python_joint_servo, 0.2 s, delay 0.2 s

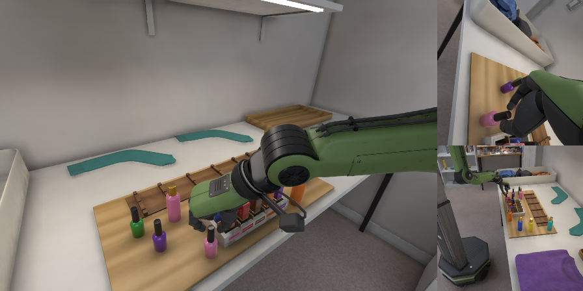R joints -18 17 98 -42 0, 379 -295 92, 2 -27 -96, 100 9 0, 11, tips 15 28 124, 15 65 126, 6 44 74, -10 40 66. Torso joints 920. Base. Camera 343 -13 418, 9 -89 -45, -99 -11 3
arm.servo_j([-0.311, 0.294, 1.703, -0.735, 0.002])
arm.gripper.move(0.011)
arm.move_thumb(0.015, 0.028, 0.124)
arm.move_index(0.015, 0.065, 0.126)
arm.move_middle(0.006, 0.044, 0.074)
arm.move_ring(-0.010, 0.040, 0.066)
torso.move(0.920)
base.move(0.000, 0.000, 0.000)

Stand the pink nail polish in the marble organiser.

arm.servo_j([-0.309, 0.292, 1.690, -0.722, -0.005])
arm.gripper.move(0.005)
arm.move_thumb(0.015, 0.032, 0.124)
arm.move_index(0.015, 0.060, 0.126)
arm.move_ring(-0.010, 0.040, 0.065)
